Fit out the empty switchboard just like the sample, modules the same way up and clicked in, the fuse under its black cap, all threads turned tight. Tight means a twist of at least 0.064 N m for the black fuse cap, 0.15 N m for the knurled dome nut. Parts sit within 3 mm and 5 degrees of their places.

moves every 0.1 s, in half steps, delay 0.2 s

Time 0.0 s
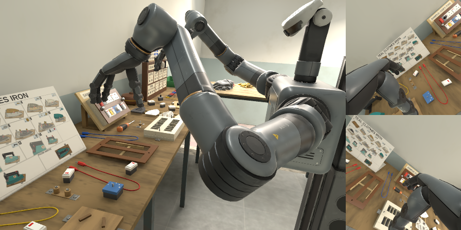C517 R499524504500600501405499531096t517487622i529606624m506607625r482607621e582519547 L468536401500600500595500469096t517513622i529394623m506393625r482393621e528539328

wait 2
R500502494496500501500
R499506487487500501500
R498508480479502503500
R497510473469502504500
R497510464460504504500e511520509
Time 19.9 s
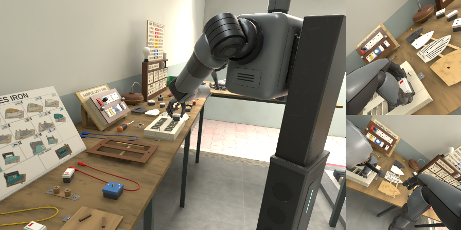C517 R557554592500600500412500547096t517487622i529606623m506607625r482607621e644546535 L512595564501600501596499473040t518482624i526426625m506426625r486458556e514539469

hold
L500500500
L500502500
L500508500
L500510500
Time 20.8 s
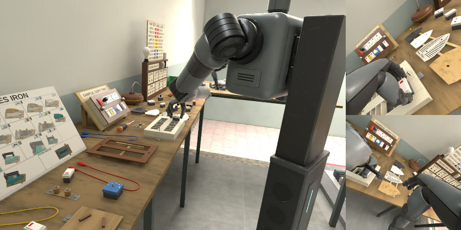C517 R558554592500600500412500547096t517487622i529606623m506607625r482607621e644546535 L512596564500600500596500472040t518482624i526426625m506426625r486458556e514539469

hold
hold
hold
L499506499t500490499i500505499m500504499
L499510499t501500500i500501500m500501500
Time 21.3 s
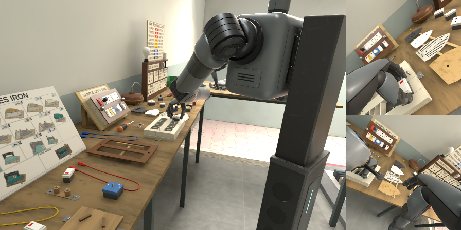C517 R558554592500600500412500547096t517487622i529606623m506607625r482607621e644546535 L512597564500600500596500472040t517482624i526426625m506426625r486458556e514539469

L501512499t500501500i500499500m500499500
L501512499t500501500i500498500m500498500e496494504
Lt500501500i500497500m500497500e491490505
L499496501t500502500i500497500m500497500
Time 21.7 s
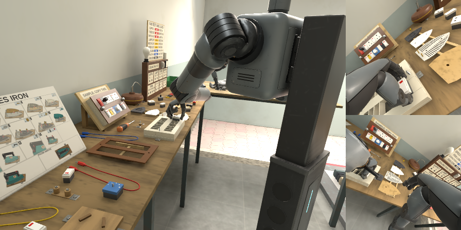C517 R558554592500600500412500547096t517487622i529606623m506607625r482607621e644546535 L512598564500600500596500472043t518485624i526425625m506426625r486458556e514539469

L500482500t500507500i501491500m500491500r500501504
L499470499t499512500i501487500m500487500r500502506
L493470501501500504500t499511500i501488500m500487500r500502508
L486474505502500509500e487488507
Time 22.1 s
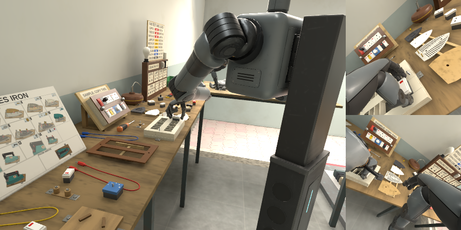C517 R557554592500600500412500547096t517487622i529606623m506607625r482607621e644546535 L512596564500600500596500472052t518488624i527419625m506419625r487458558e513538469

L473480509502500514500r500500504
L461486511505500520500i500499500
L466494510505500517500r500500502
L476500506504500513500
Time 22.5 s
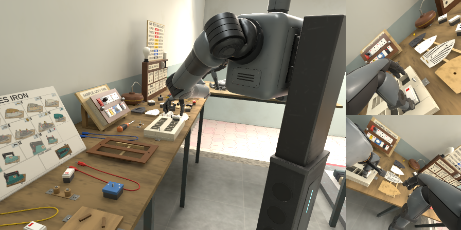C517 R557554592500600500412500547096t517487622i529606623m506607625r482607621e644546535 L507591566491600502595509472072t516497624i528410625m506409625r487460565e510535470

L487510504
L496520501501500504500
L499530499t500498500
L497534497500500500500t500497500
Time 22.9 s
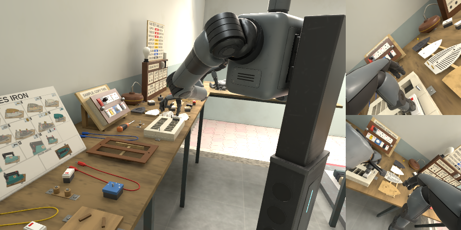C517 R558554592500600500412500547096t517487622i529606623m506607625r482607621e644546535 L503592567483599505594517472074t517500623i528409625m506409625r487460567e510534471

L494538497t501495501
L494538497t502495501
L494538497
hold
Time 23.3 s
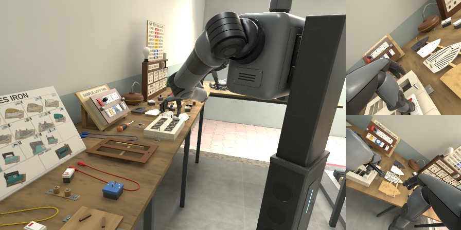C517 R558554591500600501412499547096t517487622i529606623m506607625r482607621e644546535 L503593567485599506595516472074t515500623i528409625m506409625r487460567e512535471

Lt503496501
Lt504495501
L494526497
L496516498t504495501
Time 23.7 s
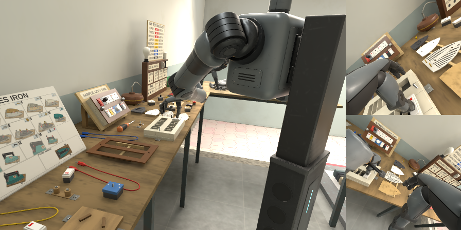C517 R558554591500600500412500547096t517487622i529606623m506607625r482607621e644546535 L503594567486599505595515471073t515499623i528409625m506409625r487460567e512535471

L496500498
L496468498t504495501
L499434499t501497500e476484500
L499410496t499502500e469478502
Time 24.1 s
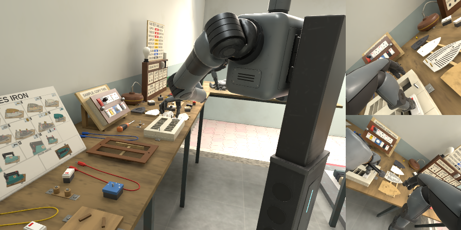C517 R557554592500600500412500547096t517487622i529606623m506607625r482607621e644546535 L502594567485599504595516472070t518496624i528409625m506409625r487460567e511535470

L496404490500502500500t498503500e465480497
L483402478500508500500e448484479
L468404462499516499500e432486459
L453404440497524497500e419488436
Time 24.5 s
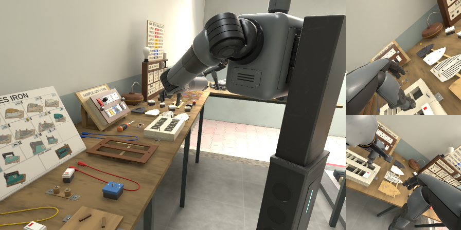C517 R558554592500600500412500547096t517487622i529606623m506607625r482607621e644546535 L502574565484598506594517470071t518496624i528409625m506409625r487460567e504532470

L445404423497528497500e416488417
L443406414497532497500e420484407
L446412409496532496500e429480402
L449428406496532496500e441480394
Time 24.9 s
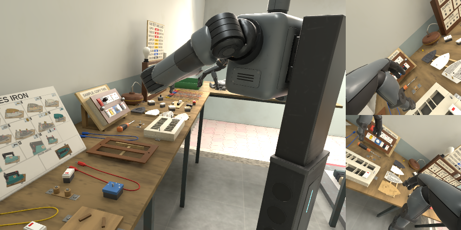C517 R557554592500600500412500547096t517487622i529606623m506607625r482607621e644546535 L491553552486599508587516453072t517497624i528409625m506409625r487460567e488529456

L450450404496532496500t499500499
L452474400496532496500
L456490396496532498500
L459498394496532498500
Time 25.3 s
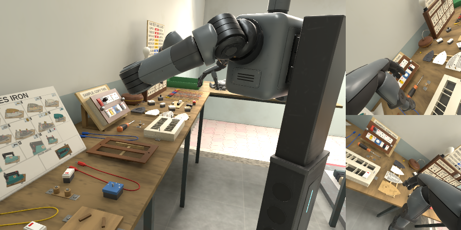C517 R557554592500600500412500547096t517487622i529606623m506607625r482607621e644546535 L480539531491599509573512433071t517497624i528409625m506409625r487460567e474525432

L462500391496532496500
L467500387496532496500e522446347
L471500386497530497500
L475500390496530498500e556464375
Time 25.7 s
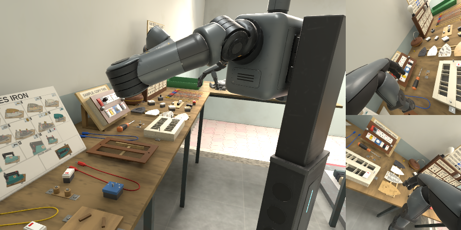C517 R557554592500600500412500547096t517487622i529606623m506607625r482607621e644546535 L472538507495600508554509417072t517497623i528409625m506409625r487460567e473520400

L478500393496528498500e571506400
L477502386496528498500e583522410
L478502376494530497500e590520417
L482502368494530497500
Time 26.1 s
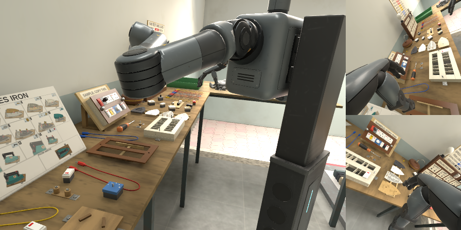C517 R558554592500600500412500547096t517487622i529606623m506607625r482607621e644546535 L467538483498600507534507406072t517497623i528409625m506409625r487460567e485514372

L483502363494530497500
L486502361493530498500
L489502358493532498500
L492502355494532497500
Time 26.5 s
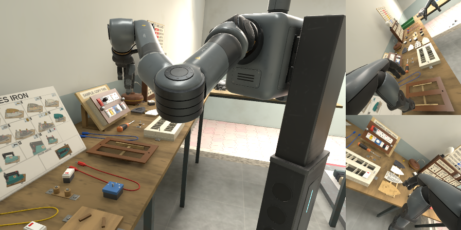C517 R558554592500600500412500547096t517487622i529606623m506607625r482607621e644546535 L463538454500600505511505401072t517497623i528409625m506409625r487460567e506520357

L496504351494532497500
L499514354494530497500
L500528367494526497500
L501544401496520498500
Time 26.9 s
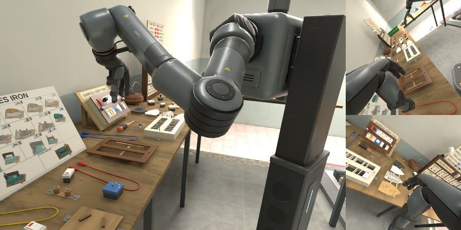C517 R557554592500600500412500547096t517487622i529606623m506607625r482607621e644546535 L462539422500600502486502401072t517497623i528409625m506409625r487460567e522525352

L503558438496512498500
L503566468
L500568489
L501568499499500499500
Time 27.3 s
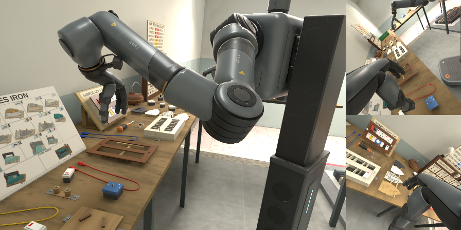C517 R557554592500600500412500547096t517487622i529606623m506607625r482607621e644546535 L462549403500600501473501404072t517497623i528409625m506409625r487460567e530526351

L500568500e511508503
L500568500
L501566499
L500564500
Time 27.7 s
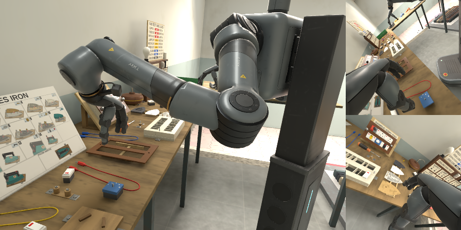C517 R557554592500600500412500547096t517487622i529606623m506607625r482607621e644546535 L462564403501600500473500404072t517497623i528409625m506409625r487460567e534529352

L501566501
L501566501
L500564500
L500562500
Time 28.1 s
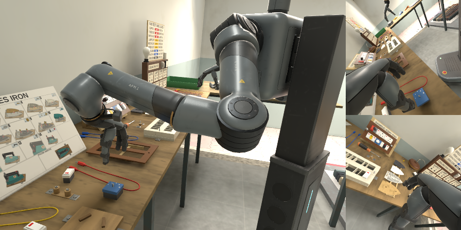C517 R557554592500600500412500547096t517487622i529606623m506607625r482607621e644546535 L463579403501600500473500404072t517497623i528409625m506409625r487460567e536532354

L500556500
L500542500
L501528501
L501514501
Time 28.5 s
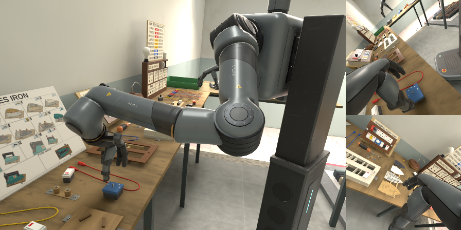C517 R557554592500600500412500547096t517487622i529606623m506607625r482607621e644546535 L463592403501600500473501404072t517497623i528409625m506409625r487460567e536536356

L500504500
hold
hold
L499504496t500497500i500501500m500501500
L496510493501502499500t500493500i500504500m500505500
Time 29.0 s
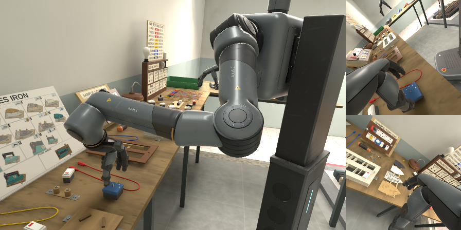C517 R557554592500600500412500547096t517487622i529606623m506607625r482607621e644546535 L463595403501600500473500404072t517497623i528409625m506409625r487460567e536537357

L496520493
L496530496t500494500i500504500m500505500
L499536499t500495500i500505500m500505500
L500536500t500495500m500505500
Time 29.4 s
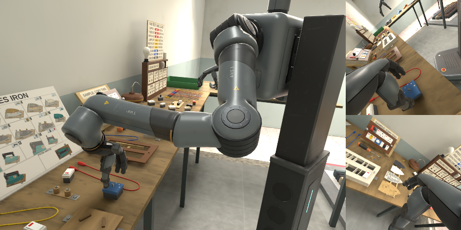C517 R557554592500600500412500547096t517487622i529606623m506607625r482607621e644546535 L462597402501600501472501404063t517492623i527412625m506412625r487460567e535537357

L500528500t500496500i500505500m500505500
L500518500t500496500i500505500m500505500
Lt500496500i500505500m500505500
Li500505500m500505500
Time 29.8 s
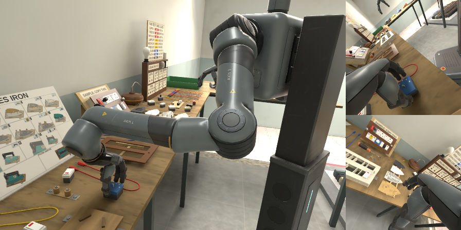C517 R557554592500600500412500547096t517487622i529606623m506607625r482607621e644546535 L462604402502600501472501404053t517487623i527417625m506418625r487460567e534539359

Lt500497500i500505500m500505500
Lt500497500i500505500m500505500
Lt500501500i499505500m500501500
Lt500497500i500502500m500502499
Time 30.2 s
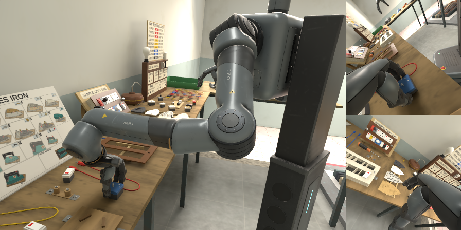C517 R557554592500600500412500547096t517487622i529606623m506607625r482607621e644546535 L462605402501600501472501404044t517483623i526423625m506423625r487460567e534539359

Lt501489499i500504499m500504498r500500498
L501498499t502481497i500506499m500508498r500500497
L501488499t502481497i499507499m500508498
L500472500t501481496i499510498m500510498r500500497
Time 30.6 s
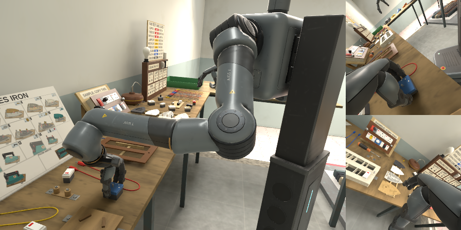C517 R557554592500600500412500547096t517487622i529606623m506607625r482607621e644546535 L462605402501600501472501404042t517484623i526425625m506425624r487460566e534539359

L499448501r500500497
L498426507500498500500
L496418531500494500500r500500497
L492422562500486500500
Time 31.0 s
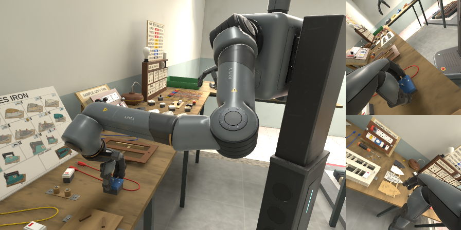C517 R557554592500600500412500547096t517487622i529606623m506607625r482607621e644546535 L462599402501600501472501404040t517482623i526425625m506426625r487460562e535537358

L487440604500478500500
L486462635500470500500r500499497
L489482648500466500500
L494496650500466500500
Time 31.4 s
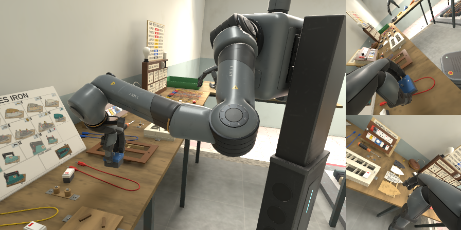C517 R558554592500600500412500547096t517487622i529606623m506607625r482607621e644546535 L460583415501600500483501402040t516482623i526426625m506426625r487460560e533537357

L499500647501464501500
L504500643501464501500r500498499e468546562
L511498639501464501500e473550574
L516500635501464501500e477548581
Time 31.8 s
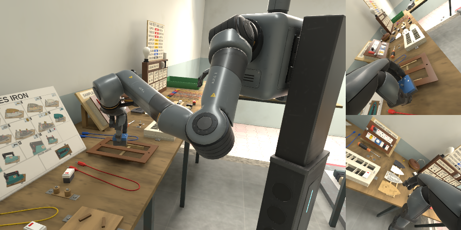C517 R557554592500600500412500547096t517487622i529606623m506607625r482607621e644546535 L459580448502600500509499400040t516482623i526426625m506426625r487459557e524544366

L520500628501464501500e484544586
L525500621500464503500e490542593
L532500617500466503500
L536502613501466501500
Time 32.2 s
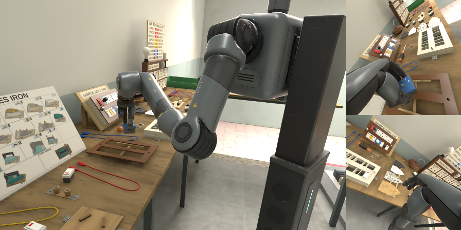C517 R557554592500600500412500547096t517487622i529606623m506607625r482607621e644546535 L461580477502600500536499407040t516482623i526426625m506426625r486457556e518554384

L542502608501464501500
L548500603499464501500
L553498596499466501500
L557498592501466501500e502502579
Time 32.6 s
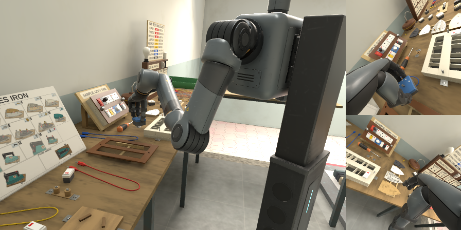C517 R557554592500600500412500547096t517487622i529606623m506607625r482607621e644546535 L469580502501600501560500420040t516482623i526426625m506426625r486457556e518561405

L563500586501466501500e484492569
L567500579500464500500t503481496e473484571
L570498574500464500500e470478574
L574500568500466500500e476474577
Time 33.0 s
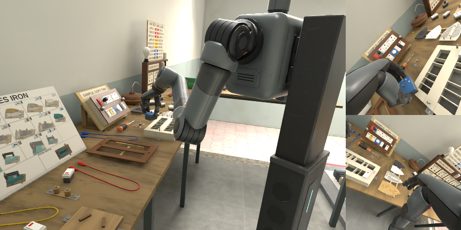C517 R558554592500600500412500547096t517487622i529606623m506607625r482607621e644546535 L481580523501600501579500438040t516482623i526426625m506426625r486457556e518562424

L578510561500468500500e484472574
L571520551500470500500e503476568
L555534536501476499500e519488548
L537542523501486499500
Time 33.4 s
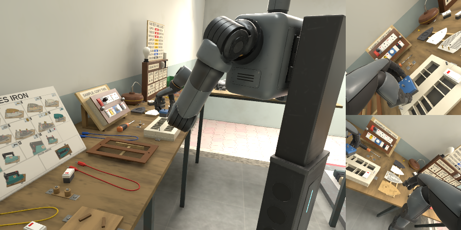C517 R557554592500600500412500547096t517487622i529606623m506607625r482607621e644546535 L498581538500600500592500461040t517482623i526426625m506426625r486457556e513556441

L518536508501494499500
L506522500
L501512499
L500504500500500500500
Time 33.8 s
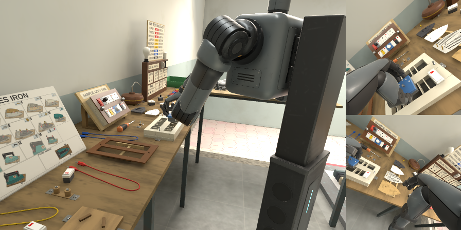C517 R558554592500600500412500547096t517487622i529606623m506607625r482607621e644546535 L506588543500600500596500473040t517482623i526426625m506426625r486457556e517555448

hold
hold
L499502499
L499506499500502503500
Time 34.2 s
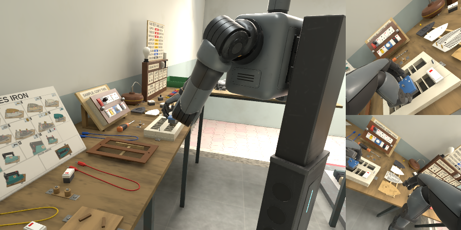C517 R557554592500600500412500547096t517487622i529606623m506607625r482607621e644546535 L507590543500600501596500474040t517482623i526426625m506426625r486457556e517555447

L500510497
L502514496500502503500
L501512499500502503500
L501508499501502501500
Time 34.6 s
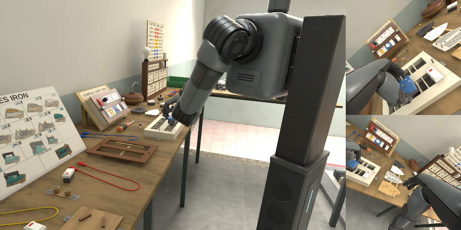C517 R557554592500600500412500547096t517487622i529606623m506607625r482607621e644546535 L506591543499600501596501473040t517482623i526426625m506426625r486457556e517555447

hold
hold
hold
L500502500t501481496
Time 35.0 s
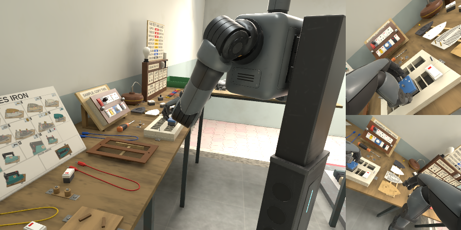C517 R557554592500600500412500547096t517487622i529606623m506607625r482607621e644546535 L507593543498600501596502471040t517482623i526426625m506426625r486457556e517556446

L500506500
L500510500
L500510500
L500506500
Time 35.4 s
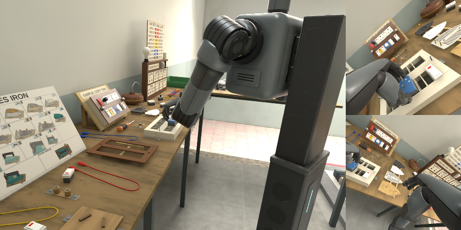C517 R557554592500600500412500547096t517487622i529606623m506607625r482607621e644546535 L507594543498600501596502471040t517482623i526426625m506426625r486457556e517556446

hold
hold
L500504500t501486498i500507499m500507498
L500508500t500495500i500502500m500502500
L499510499t500501500i500499500m500499500
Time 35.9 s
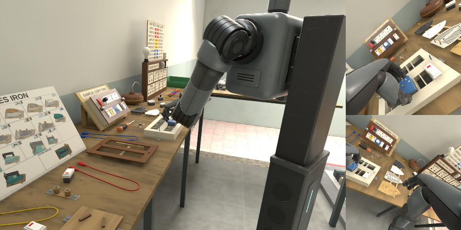C517 R557554592500600500412500547096t517487622i529606623m506607625r482607621e644546535 L507596543498600501596502471040t517482623i526426625m506426625r486457556e517556446

L499508499t500501500
Lt500501500i500498500m500498500
L500498500t500502500i500497500m500498500
L500488500t500505500i501494500m500493500r500501502
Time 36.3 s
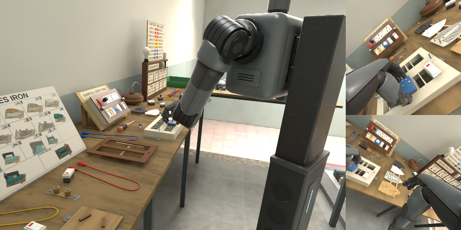C517 R557554592500600500412500547096t517487622i529606623m506607625r482607621e644546535 L507597543498600501596502471043t516484624i526424625m506425625r486457556e518556445

L500480500t500506500i501493500m500493500r500501505
L501484501499500499500t500504500r500501505
L501490501497500497500r500501505
L501494501r500501505
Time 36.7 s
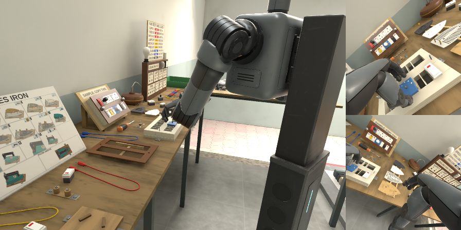C517 R557554592500600500412500547096t517487622i529606623m506607625r482607621e644546535 L507595543498600501596502471053t516488624i527419625m506419625r487458558e518556446

Lr500501504
Lr500501504
hold
Lt500497500i500503500m500503500
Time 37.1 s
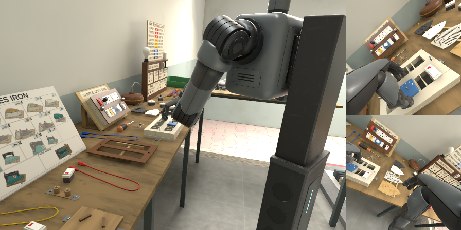C517 R557554592500600500412500547096t517487622i529606623m506607625r482607621e644546535 L507594543499600500596501471057t516490624i527416625m506417625r487459565e518556447

Lt500491500i499508500m500509500
Lt500488500i499512500m500512500
Lt500489500i499512500m500513500
Lt501490500i499512500m500508500
